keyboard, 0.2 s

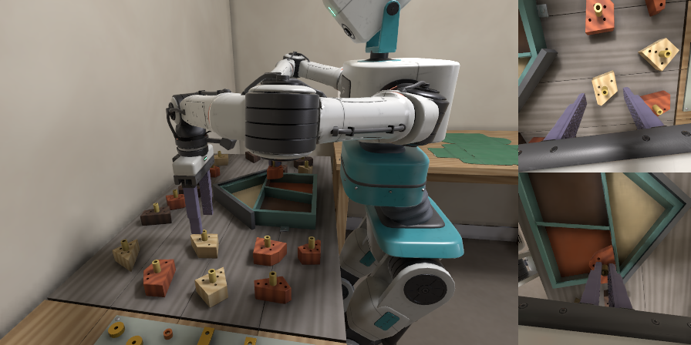R 39 346 925, 0 100 0, -87 0 50, 13. L -149 358 593, 0 100 0, -14 0 -99, 72. Base. Camera 452, -2 38 92, 100 4 0

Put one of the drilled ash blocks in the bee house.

R> d1 f3 x13
